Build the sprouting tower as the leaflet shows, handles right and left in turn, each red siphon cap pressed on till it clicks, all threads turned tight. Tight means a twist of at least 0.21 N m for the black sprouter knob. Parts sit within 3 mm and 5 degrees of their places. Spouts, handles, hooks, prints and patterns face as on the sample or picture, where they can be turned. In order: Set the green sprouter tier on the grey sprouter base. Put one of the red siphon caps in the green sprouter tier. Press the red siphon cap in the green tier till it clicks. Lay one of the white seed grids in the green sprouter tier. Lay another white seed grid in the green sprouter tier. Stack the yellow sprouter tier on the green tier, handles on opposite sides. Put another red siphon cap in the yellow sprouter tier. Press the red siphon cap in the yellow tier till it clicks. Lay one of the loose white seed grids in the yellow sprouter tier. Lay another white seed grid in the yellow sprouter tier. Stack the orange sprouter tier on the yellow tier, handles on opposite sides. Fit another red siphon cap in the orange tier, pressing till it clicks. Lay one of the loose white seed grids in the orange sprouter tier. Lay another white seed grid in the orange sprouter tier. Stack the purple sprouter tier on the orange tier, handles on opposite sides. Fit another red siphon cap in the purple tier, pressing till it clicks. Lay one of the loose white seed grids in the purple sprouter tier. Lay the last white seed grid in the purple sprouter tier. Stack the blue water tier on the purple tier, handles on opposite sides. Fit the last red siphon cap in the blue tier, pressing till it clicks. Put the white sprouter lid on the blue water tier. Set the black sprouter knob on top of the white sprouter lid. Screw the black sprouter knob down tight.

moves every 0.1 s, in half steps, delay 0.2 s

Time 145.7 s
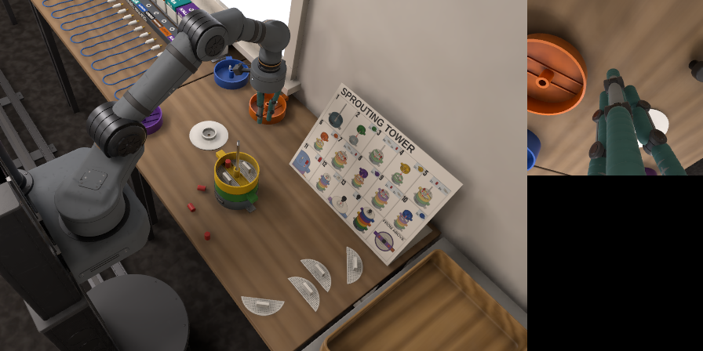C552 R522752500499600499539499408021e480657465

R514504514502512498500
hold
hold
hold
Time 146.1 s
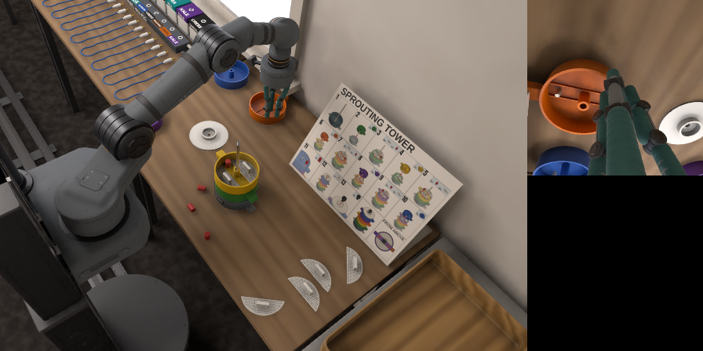C552 R528756507499600499516499401021e486667469

R500516500500500498503
R500532500
R500536500500500500500
R502530500
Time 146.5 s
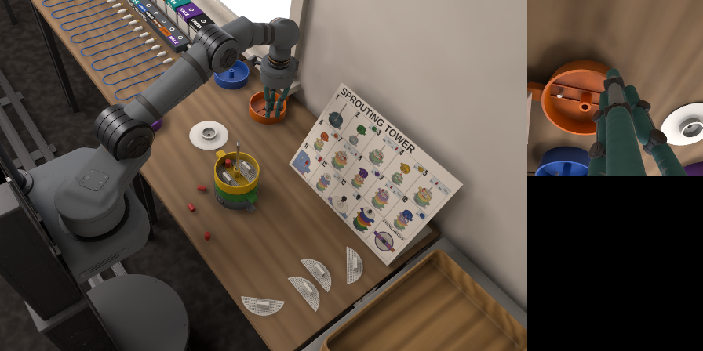C552 R528757507500600500516500401022e486667469

R500528500
R498524500
R500514502
hold
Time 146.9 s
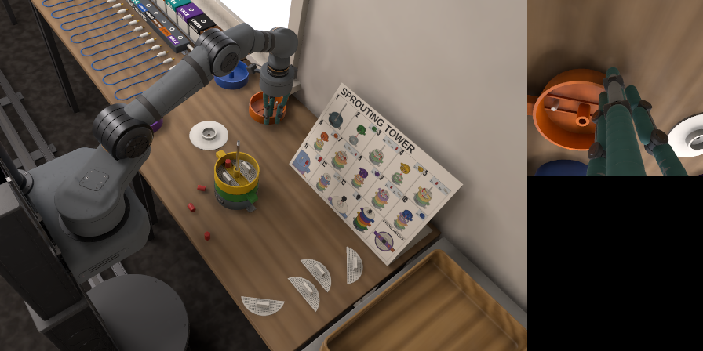C552 R528764507500600500516500401024e486671470

hold
hold
R500500500500500500476
hold
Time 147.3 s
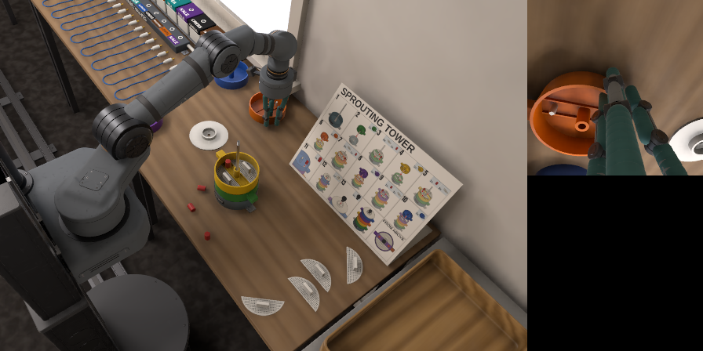C552 R528766507500600500516500401024e486672470

hold
hold
hold
hold
